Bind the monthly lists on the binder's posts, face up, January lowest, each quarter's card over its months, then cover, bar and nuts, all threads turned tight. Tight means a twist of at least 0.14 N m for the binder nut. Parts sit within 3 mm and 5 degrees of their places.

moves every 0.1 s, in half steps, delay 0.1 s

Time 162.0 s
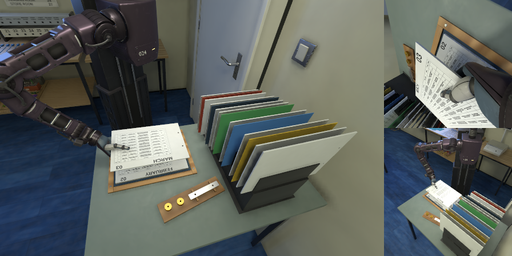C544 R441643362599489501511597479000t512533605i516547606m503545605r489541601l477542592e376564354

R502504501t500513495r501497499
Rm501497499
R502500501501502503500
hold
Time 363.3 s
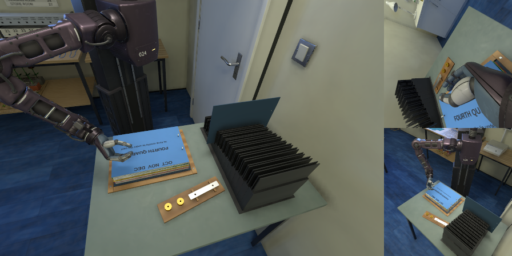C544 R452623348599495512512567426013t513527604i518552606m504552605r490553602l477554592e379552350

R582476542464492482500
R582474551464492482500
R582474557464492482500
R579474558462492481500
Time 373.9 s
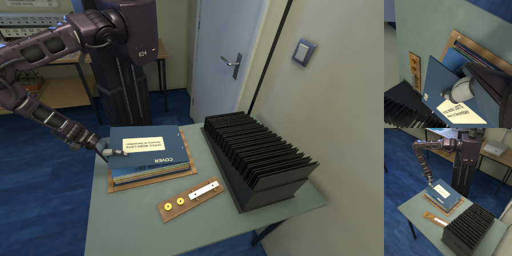C544 R444640352600498500502598479000t513533604i517545606m504544604r490541603l477541592e378556351

R457494488510502526500t500498500i500502500m500502500r500502500l500502500
R451500487509502526500t500496500i500505500m500504500r500504500l500505500
R449504487504500521500t500494500i500511500m500507500r500508499l500513501
R451506487498500519500t500496500i500507500r500508499l500511500
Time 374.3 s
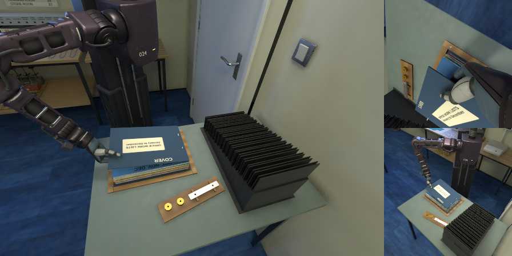C544 R436639350599514499486598486003t513530605i517547606m504546605r490544603l476543592e381546349

R451504487497500516500i500503500r500508499l500507500
R454500486497500512500i500499499m499502500r500507499l501503499
R456488485497500507500r500502500
R463474484t499500500r500499500
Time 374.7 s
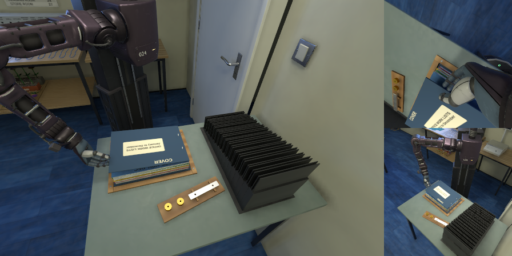C544 R425641347597525499475596485014t513527605i517553606m504553605r490554602l477554592e384542348

R474450480
R484430478
R491412476
R494412478500500500500
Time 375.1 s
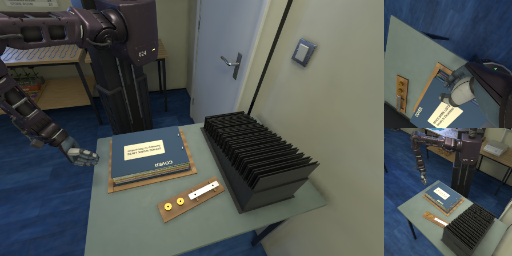C544 R419631342596526499474595484014t512526605i517552605m503553605r490553602l477554592e389532347

R497440486
R502476496
hold
hold
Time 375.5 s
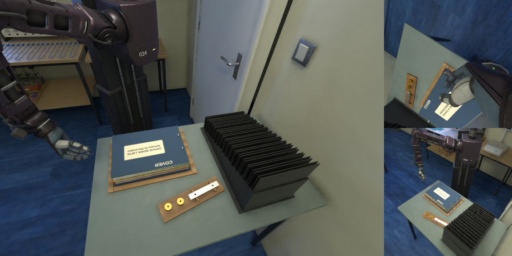C544 R418619339596527499473595484014t512526605i517552605m503553605r490553602l477554592e396521348

hold
hold
hold
R510502502501498498500
R526508505501494494500
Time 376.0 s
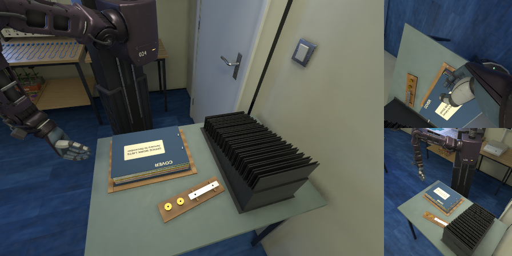C544 R418619339596526499474595484014t512526605i517552605m503553605r490553602l477554592e396521347

R546512509500490489500
R567514512498486484500
R584516512495482481500e467540501
R600514511490478478500e455552504
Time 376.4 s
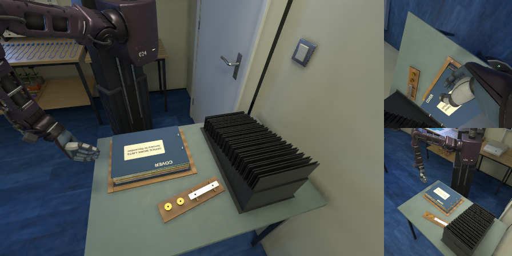C544 R427621341598519505482597482014t512526605i517552605m503553605r490553602l477554592e394524347

R607514505482474477500e452564505
R603516499475474483500e453574508
R592520494470476489500e456580511
R587524494467478496500e467584510
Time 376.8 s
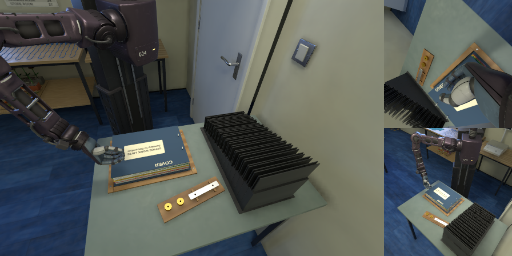C544 R447624342598506521500595470013t512526605i517552605m503553605r490553602l477554592e384537348

R586528494464478502500e482588507
R593528492463476506500
R606522492460474507500
R620512491457474508500
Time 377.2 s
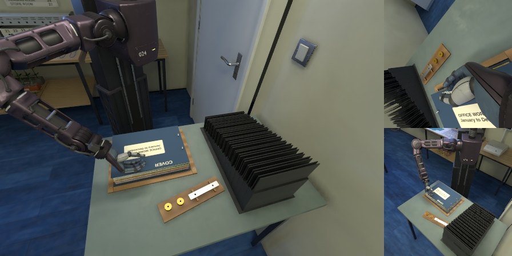C544 R465630341593512535508585448013t512527605i517552605m503553605r490553602l477554592e380555350

R632498492456472507500
R639486495454472511500
R638478499452470514500
R625476504453470519500e599544482
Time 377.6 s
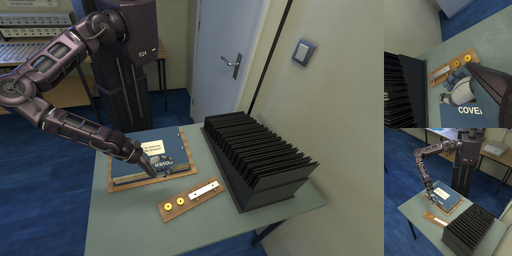C544 R491631339584530546517566427013t512527605i517552605m503553605r490553602l477554592e391573348

R608480512452468525500e602520481
R588488514452466531500e602502481
R568492514452466536500e597486483
R547496507451468538500e587474485
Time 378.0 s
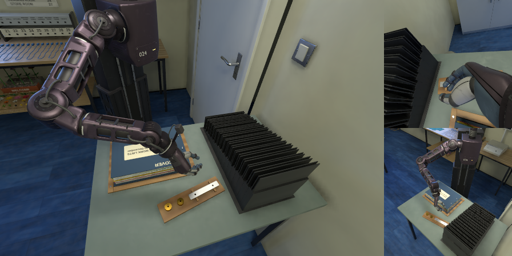C544 R513628341564559549527543414013t512527605i517552605m503553605r490553602l477554592e412579344

R533492499452470540500e580464487
R523488492452472540500e572458490
R515480485455476539500e564454493
R510474478456480536500e556454496
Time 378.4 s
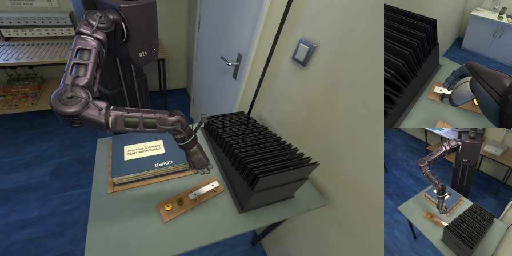C544 R520628340534587535537521410013t512527605i517552605m503553605r490553602l477554592e429572341

R505470474460482531500e545458498
R501468477467486527500e539460500
R501470478473490523500e530462500
R501474483479494517500
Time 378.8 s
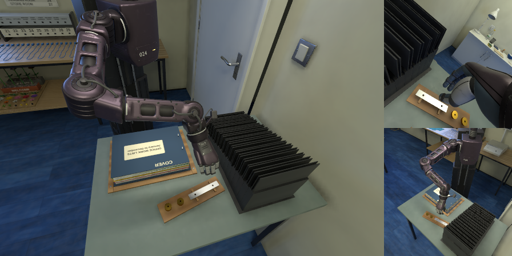C544 R520623334510599511546506411013t512527605i517552605m503553605r490553602l477554592e439563341

R500482489486496511500
R500488496491498505500
hold
hold
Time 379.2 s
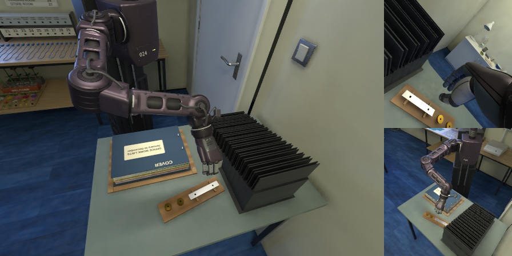C544 R520619330500600500549500413013t512527605i517552605m503553605r490553602l477554592e442559341

hold
hold
hold
R497500503
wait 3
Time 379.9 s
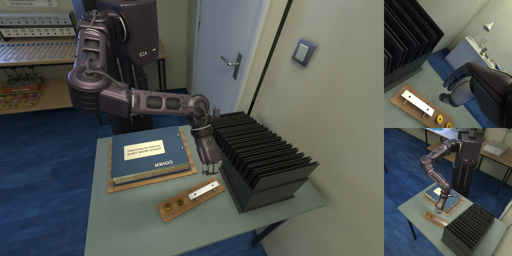C544 R520619331500600500549500413013t512527605i517552605m503553605r490553602l477554592e442560341

R500544504t500490500i500510500m500509500r500510500l500510500
R500590504m500510500
R498610504t500491500e515552515
R499602502e519546517
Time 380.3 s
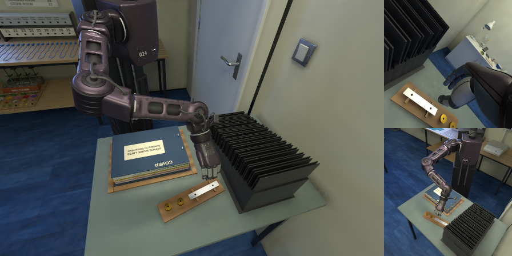C544 R520628331500600500549500413027t512520605i517559605m503559605r490560602l477562592e443564342

R501588503
R498576504
R498544504
hold
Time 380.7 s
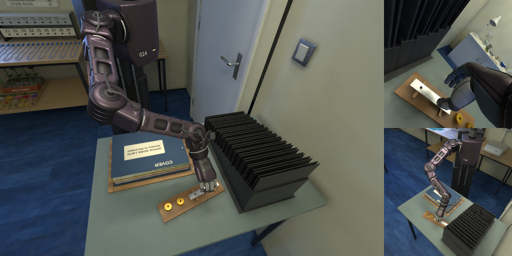C544 R520647331500600500549500413034t512516605i517562605m503563605r490563602l477564592e447573346

R499500502
hold
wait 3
R499496502
hold
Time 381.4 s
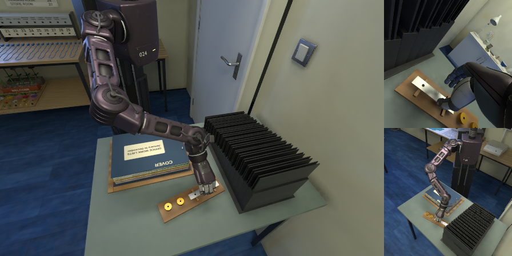C544 R520649331500600500549500413034t512516605i517562605m503563605r490563602l477564592e447575346

hold
hold
R499518502
R497538501
R497544501
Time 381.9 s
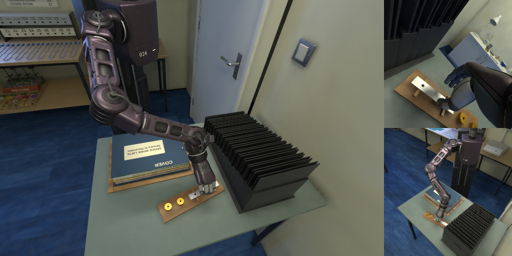C544 R520650331500600500549500413034t512516605i517562605m503563605r490563602l477564592e447575346

R497536501
R498528504500500500500
R497522503
R499512502
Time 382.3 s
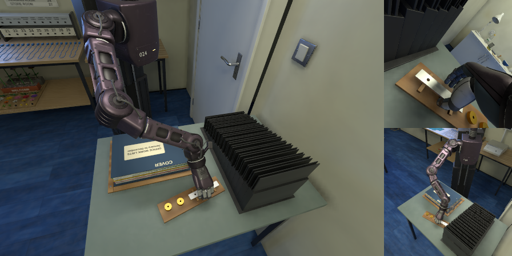C544 R519658331500600500549500413034t512516605i517562605m503563605r490563602l477564592e448580349

hold
hold
hold
Rt500506500i500495500m500496500r500495500l500495500
hold
